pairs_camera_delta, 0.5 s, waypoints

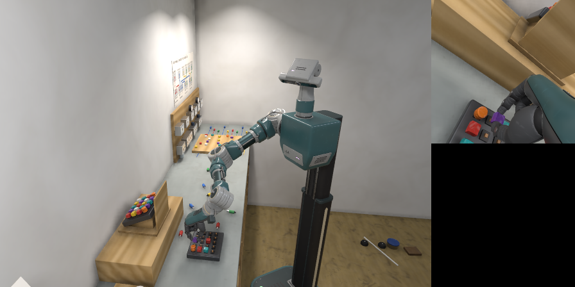R -84 381 1167, -1 92 39, -98 -8 17, 5, tips 16 32 124, 16 59 125, 7 45 62, -10 42 56, -22 42 51. Base. Camera 866, 0 -92 -39

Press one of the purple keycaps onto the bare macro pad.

position x=-2 y=+8 z=+4 rotation rx=-0.3 ry=-1.2 rz=-1.0 grip=-5 thumb thumb_x=+1 thumb_y=+17 thumb_z=-6 index index_x=+2 index_y=-16 index_z=-6 middle middle_x=+0 middle_y=+0 middle_z=+0 ring ring_x=+0 ring_y=+0 ring_z=+0 little little_x=+1 little_y=-1 little_z=+0 | base forward=+0 left=+0 turn_left=+0.0
